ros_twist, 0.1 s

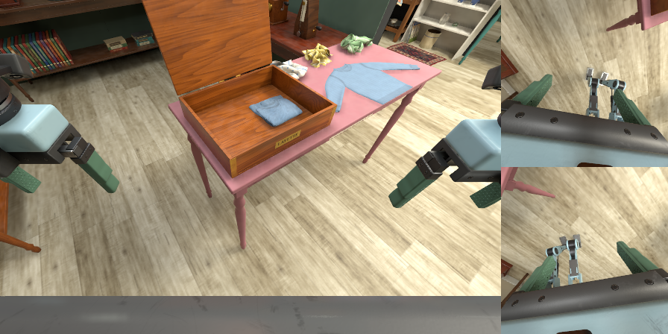R 326 -268 283, 0 1 -100, 0 -100 -1, 110. L 350 266 284, 0 0 -100, 0 -100 0, 110. Base. Head 0 52. Camera 184 0 536, 62 0 -79, 0 -100 0

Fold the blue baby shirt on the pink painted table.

right_twist: {linear: {x: 0.000, y: 0.000, z: 0.000}, angular: {x: 0.00, y: 0.00, z: 0.00}}
right_gripper: {position: 0.110}
left_twist: {linear: {x: 0.000, y: 0.000, z: 0.000}, angular: {x: 0.00, y: 0.00, z: 0.00}}
left_gripper: {position: 0.110}
cmd_vel: {linear: {x: 0.006, y: -0.169}, angular: {z: 0.24}}
head: {pan: 0.00, tilt: 0.00}
